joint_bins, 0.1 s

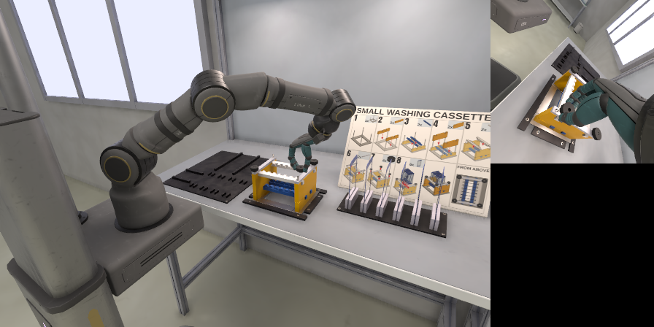R joints 65 51 30 61 8 91 -122, 409 -289 155, 0 0 -100, 19 98 0, 20, tips 14 24 106, 18 56 105, 4 56 105. Torso joints 570. Base. Camera -281 -596 502, 74 54 -40, 56 -82 -8

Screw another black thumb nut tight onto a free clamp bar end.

128 129 128 128 128 127 128 13 128 128 128 128 128 128 128 128 128 128 128 128 128
